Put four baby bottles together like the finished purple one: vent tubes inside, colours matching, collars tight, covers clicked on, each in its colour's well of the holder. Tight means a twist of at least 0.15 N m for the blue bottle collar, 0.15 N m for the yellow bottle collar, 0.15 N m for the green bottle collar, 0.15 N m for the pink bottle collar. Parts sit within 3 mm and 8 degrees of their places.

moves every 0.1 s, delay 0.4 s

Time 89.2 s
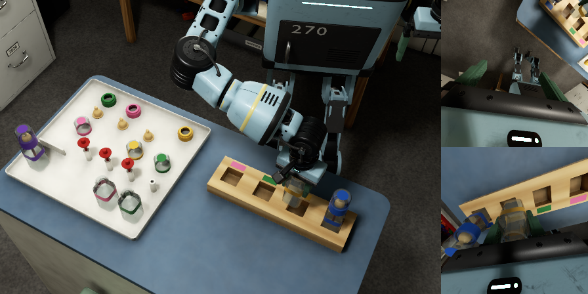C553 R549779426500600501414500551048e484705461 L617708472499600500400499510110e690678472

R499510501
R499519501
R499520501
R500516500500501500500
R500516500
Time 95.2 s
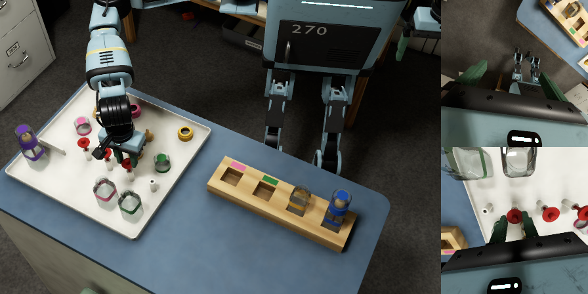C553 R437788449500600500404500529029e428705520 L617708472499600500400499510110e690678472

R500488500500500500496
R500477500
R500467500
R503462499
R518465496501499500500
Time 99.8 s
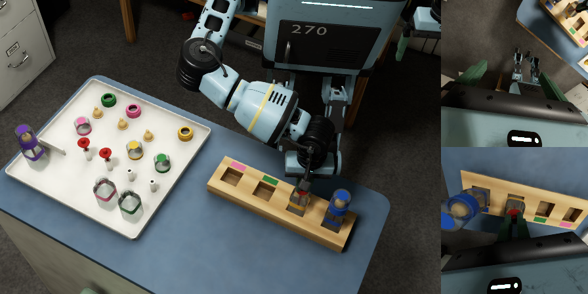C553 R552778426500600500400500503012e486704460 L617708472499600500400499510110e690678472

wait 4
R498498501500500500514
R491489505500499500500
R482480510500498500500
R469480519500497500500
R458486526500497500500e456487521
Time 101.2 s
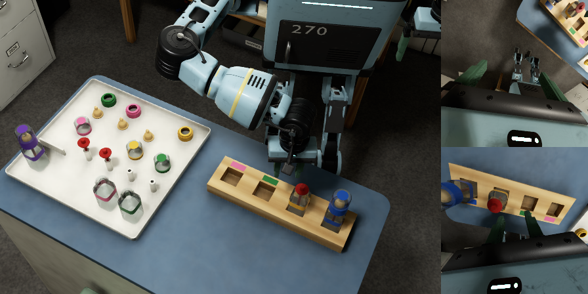C553 R539770434500600500400500499042e471699466 L617708472499600500400499510110e690678472

R452501529501497500500e463501545
R452503529500497500500e467503548
R452506530500496501500
R453508529501496501500
R453509529501497500500
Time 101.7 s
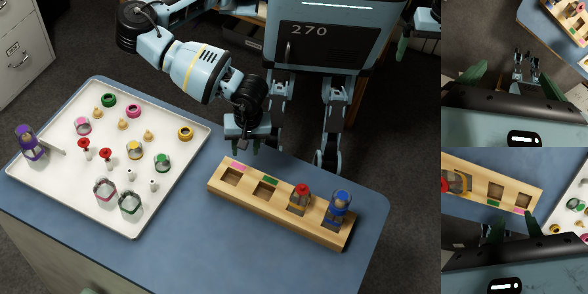C553 R513768448500600500400500491042e447697485 L617708472499600500400499510110e690678472

R453512529501497500500
R454514528501496501500
R455517528500496501500
R456520528500497501500
R457524527501497501500
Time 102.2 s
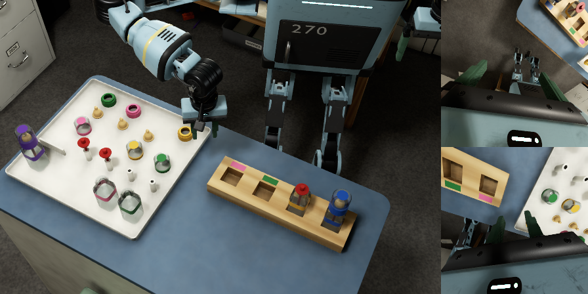C553 R486771463501600500401501485042e430700513 L617708472499600500400499510110e690678472

R458527526501496500500
R461530524500496500500
R465532522500496501500e504504524
R474526516500496501500e503503514
R484517509500497500500e502502507
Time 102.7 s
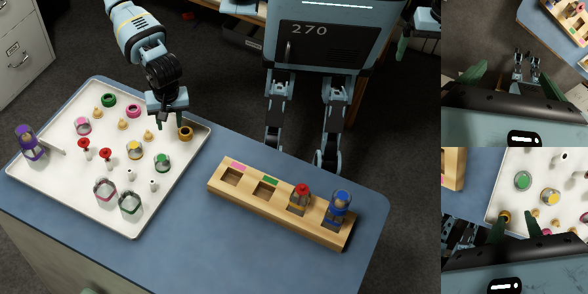C553 R462781478500600500402500478042e425705542 L617708472499600500400499510110e690678472

R493508503
hold
R500500500
hold
R500502500
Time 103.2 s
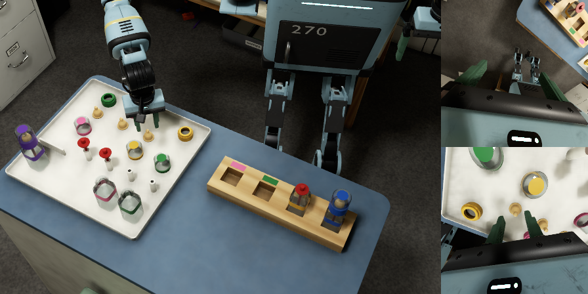C553 R445796487500600500404500471042e426706553 L617707472499600499400499510110e690678472

R501514500
R502525500500499500500
R501525500
R500517500
R501509501
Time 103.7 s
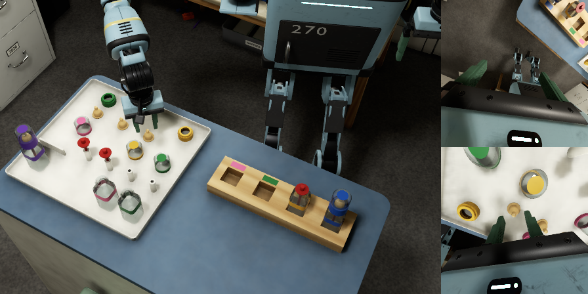C553 R445798487500600500404500471042e426706553 L617708472499600500400499510110e690678472

hold
R500500500
R500500500500500500480
hold
hold
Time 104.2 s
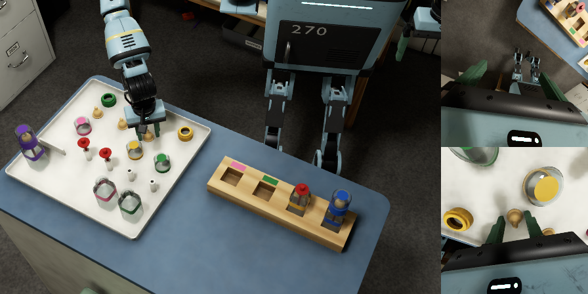C553 R445807487500600500404500470042e425707546 L617708472499600500400499510110e690678472

hold
R500497500
R501482499500499500500
R505467496500497500497
R518462489500494500500
R531465481500491500496
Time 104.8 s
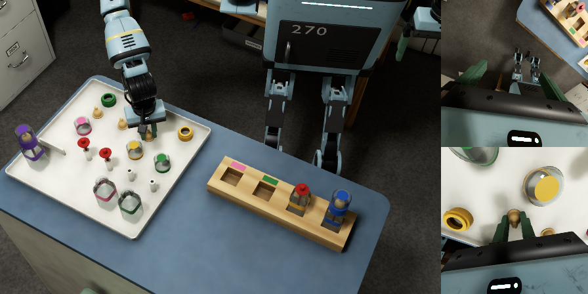C553 R445807487500600500404500471024e425707546 L617708472499600500400499510110e690678472

R539471474500489500490
R542476472500488500500
R536483478500491500503
R518492489500496500500
hold
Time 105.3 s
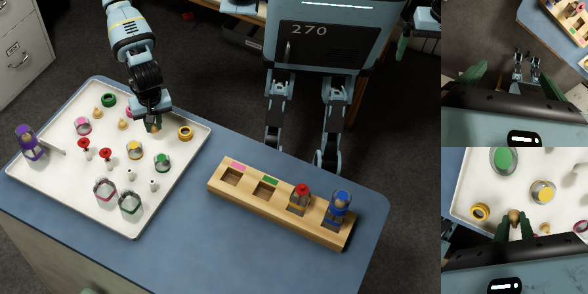C553 R451794484500600500407500464022e425706548 L617708472499600500400499510110e690678472

hold
R501513500500500500520
R503525499
R503528498
R502525498500500499500
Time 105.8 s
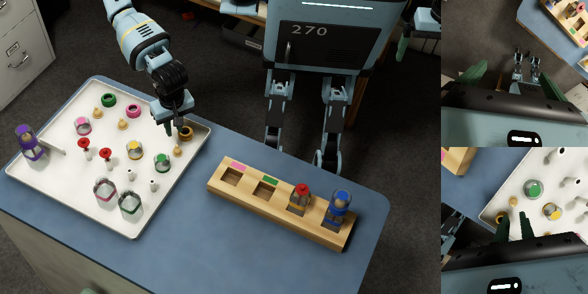C553 R467784475499600500413499450022e425705535 L617708472499600500400499510110e690678472

R501515500
hold
hold
hold
R501514499
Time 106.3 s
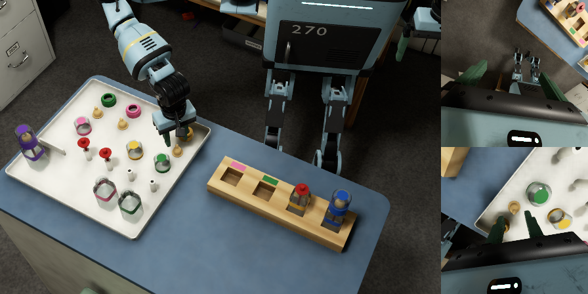C553 R468795474500600500413500450042e426708530 L617708472499600500400499510110e690678472

R501527498
R500527499
R500518499
R500509500
hold
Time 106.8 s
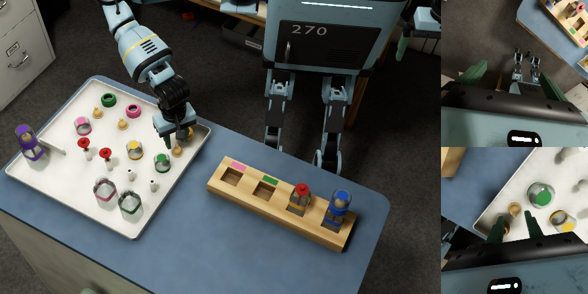C553 R468799474500600500413500451042e426708528 L617708472499600500400499510110e690678472

hold
R500500500500500500479
hold
hold
hold
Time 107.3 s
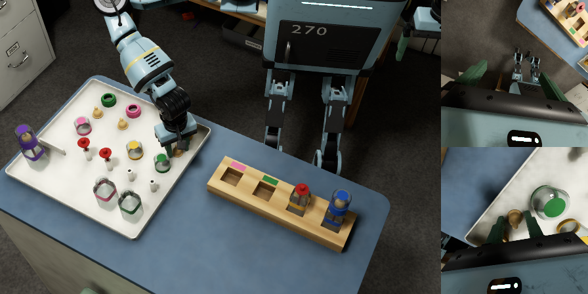C553 R468807474500600500413500451042e427711524 L617708472499600500400499510110e690678472

R500499500500500500496
R500493500
R500487500
R500486500
R500488500
R500493500
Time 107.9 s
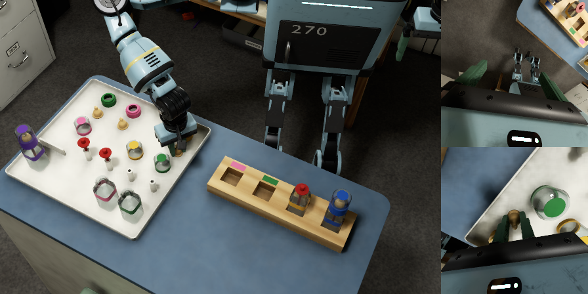C553 R468807474500600500413500451023e427711524 L617708472499600500400499510110e690678472

hold
hold
R500500500
R501497500500499500500
R506486496500496500500
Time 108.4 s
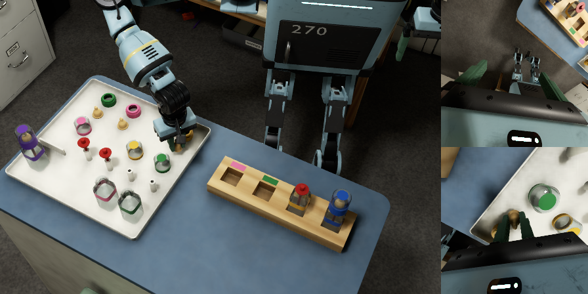C553 R468801474500600500413500451021e426709527 L617708472499600500400499510110e690678472

R513474491500492500500
R524469484500490500500e502492482
R534471480500490500500e506491467
R538474476500490500500e509493460
R540477475500490500500
R542480474500490500500
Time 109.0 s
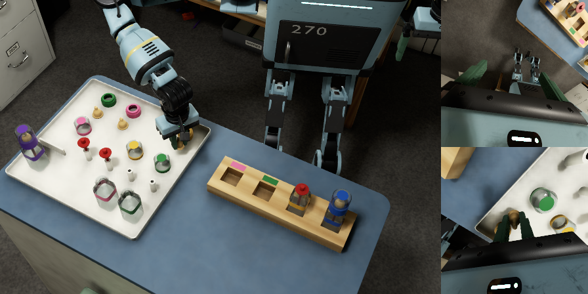C553 R471795472500600500416500445021e426708526 L617708472499600500400499510110e690678472

R543482473500490500500
R543484474500491500500
R543485474500491499500e528492456
R543487473500490499500
R544489473500490500500
